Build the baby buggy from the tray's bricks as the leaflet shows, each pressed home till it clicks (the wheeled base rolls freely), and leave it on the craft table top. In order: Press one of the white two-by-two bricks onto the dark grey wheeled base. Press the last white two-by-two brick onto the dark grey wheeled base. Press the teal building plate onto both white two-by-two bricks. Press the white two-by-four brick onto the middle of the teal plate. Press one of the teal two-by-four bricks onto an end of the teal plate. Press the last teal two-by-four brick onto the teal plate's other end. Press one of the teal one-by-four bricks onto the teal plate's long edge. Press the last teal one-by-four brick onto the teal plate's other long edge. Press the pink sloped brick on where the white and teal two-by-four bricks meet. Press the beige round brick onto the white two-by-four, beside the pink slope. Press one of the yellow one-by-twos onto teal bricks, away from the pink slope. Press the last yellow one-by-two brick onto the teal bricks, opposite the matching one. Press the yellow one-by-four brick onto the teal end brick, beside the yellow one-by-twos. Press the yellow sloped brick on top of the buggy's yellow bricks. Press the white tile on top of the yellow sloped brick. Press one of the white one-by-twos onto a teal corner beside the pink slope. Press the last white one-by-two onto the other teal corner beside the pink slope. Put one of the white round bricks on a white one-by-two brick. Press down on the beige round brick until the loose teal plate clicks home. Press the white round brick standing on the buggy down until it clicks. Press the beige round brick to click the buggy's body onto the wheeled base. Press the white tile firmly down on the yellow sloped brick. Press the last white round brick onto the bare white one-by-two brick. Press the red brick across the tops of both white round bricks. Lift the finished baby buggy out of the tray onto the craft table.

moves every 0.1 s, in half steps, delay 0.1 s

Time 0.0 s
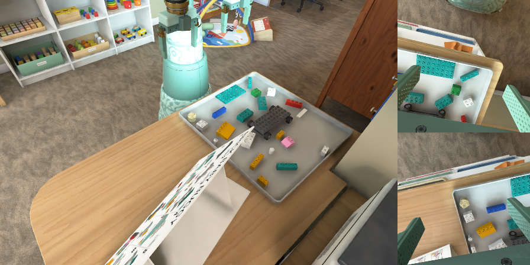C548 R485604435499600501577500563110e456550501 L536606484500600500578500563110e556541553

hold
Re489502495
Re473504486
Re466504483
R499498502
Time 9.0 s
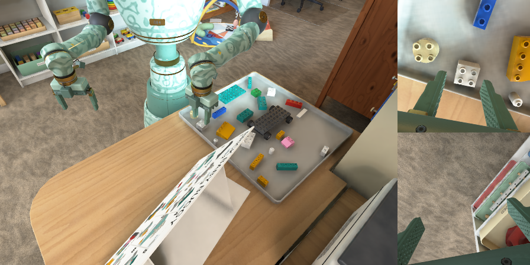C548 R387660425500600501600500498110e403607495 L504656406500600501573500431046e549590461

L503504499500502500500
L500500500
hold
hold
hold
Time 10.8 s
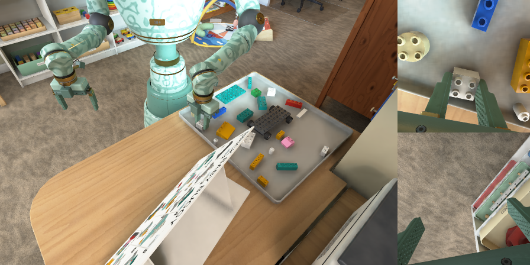C548 R387660425500600501600500498110e403607495 L504662406499600500573501431030e548591462

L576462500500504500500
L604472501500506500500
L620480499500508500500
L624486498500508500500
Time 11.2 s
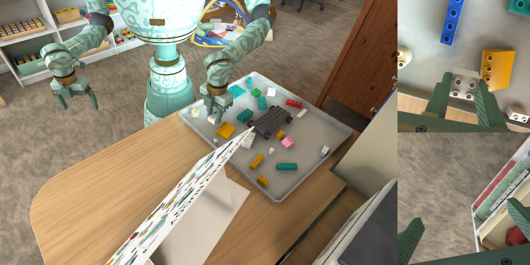C548 R387660425500600501600500498110e403607495 L521654405499600500570500429030e563585466

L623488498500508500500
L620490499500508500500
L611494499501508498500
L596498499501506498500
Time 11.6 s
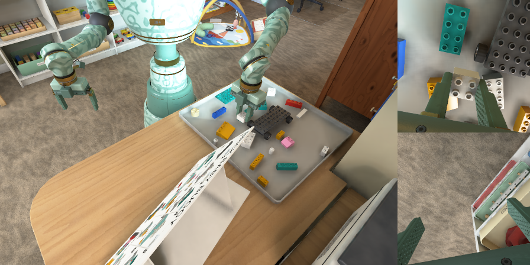C548 R387660425500600501600500498110e403607495 L547651405499600500566500425030e574579471

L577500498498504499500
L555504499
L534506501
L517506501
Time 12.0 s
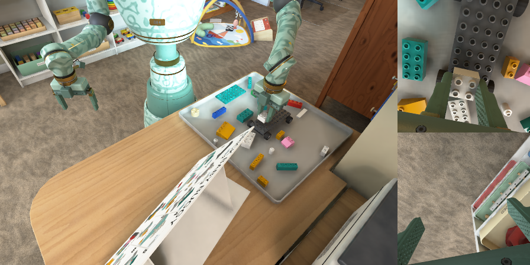C548 R387660425500600501600500498110e403607495 L561652404499600499564500423030e577577472

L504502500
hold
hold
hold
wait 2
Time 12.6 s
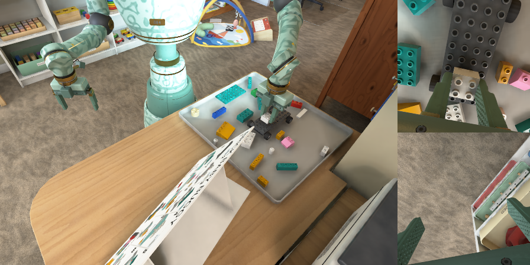C548 R387660425500600501600500498110e403607495 L563653404500600499564500423030e578577473

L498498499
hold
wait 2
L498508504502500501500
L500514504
